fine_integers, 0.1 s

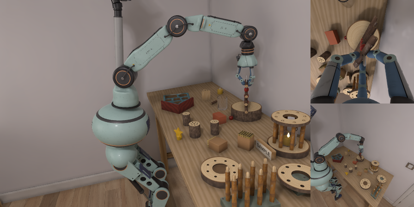R 606 -101 201, 0 0 -100, 92 -39 0, 22, tips 0 -15 147, 18 11 146, -18 11 147. Base. Camera 93 -1233 584, 1 94 -35, 99 -6 -12
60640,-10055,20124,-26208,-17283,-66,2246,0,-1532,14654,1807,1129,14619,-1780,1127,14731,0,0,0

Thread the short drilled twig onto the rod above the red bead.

60646,-10057,18993,-26215,-17296,-92,797,0,-72,13896,1368,133,14257,-1256,55,14357,-2,-22,0
